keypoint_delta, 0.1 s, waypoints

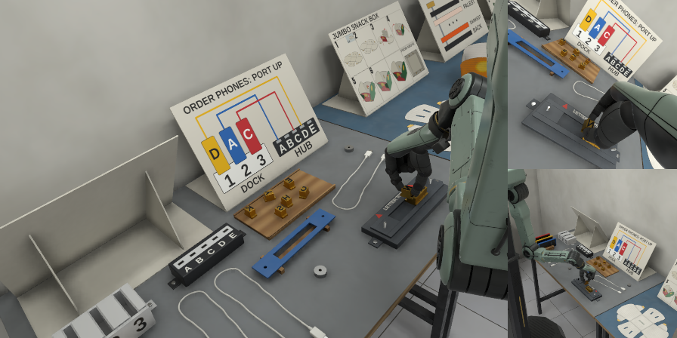R 270 586 723, 6 100 -7, -66 9 75, 6, tips 19 39 149, 21 75 150, 9 54 76, -13 52 67. Base. Camera 660, -8 56 83, 99 14 0

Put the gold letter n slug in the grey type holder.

R502502500496501502505500493t501511498i501491498m500499501r500500500 B500500500
